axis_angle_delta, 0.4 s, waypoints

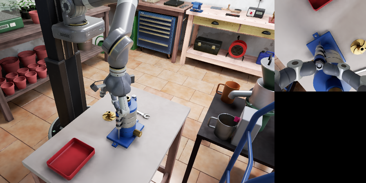R 583 -418 185, 0 0 -100, -78 63 0, 11, tips 0 -20 157, 30 117 163, 0 14 159, -30 116 165. Camera 890 -948 713, -32 75 -58, 90 42 5

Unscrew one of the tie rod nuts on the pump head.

position: 0.0 0.0 -0.2; rotation: 0.00 0.00 1.00 49.8; gripper: 0.0; thumb: 0.0 0.4 -0.1; index: 0.0 -0.1 0.1; middle: 0.0 -0.3 -0.1; ring: 0.0 0.4 -0.3
